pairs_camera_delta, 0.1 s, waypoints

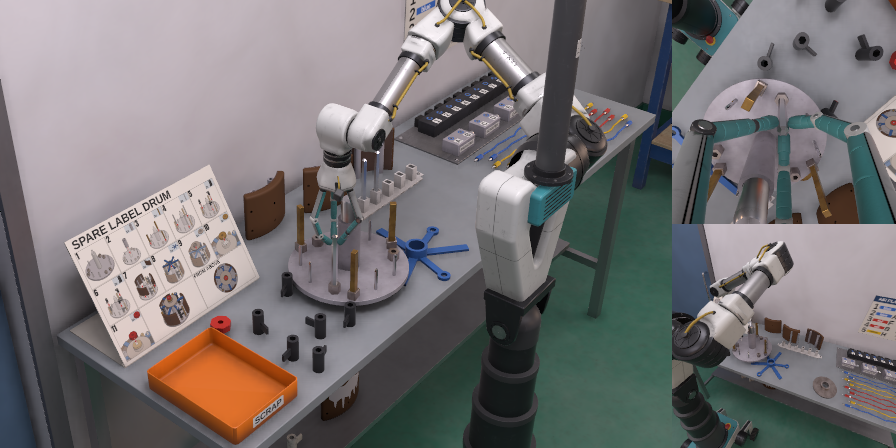R -4 33 2227, -3 82 57, -89 -28 36, 12, tips 0 -14 199, 10 6 199, -10 6 199. Base. Camera 1463, 1 -83 -56

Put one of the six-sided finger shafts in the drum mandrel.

position x=+0 y=-25 z=-17 rotation rx=+0.0 ry=+0.1 rz=+0.0 grip=+18 thumb thumb_x=+0 thumb_y=-10 thumb_z=+0 index index_x=+10 index_y=+5 index_z=+0 middle middle_x=-10 middle_y=+6 middle_z=+0 | base forward=+0 left=+1 turn_left=+0.0
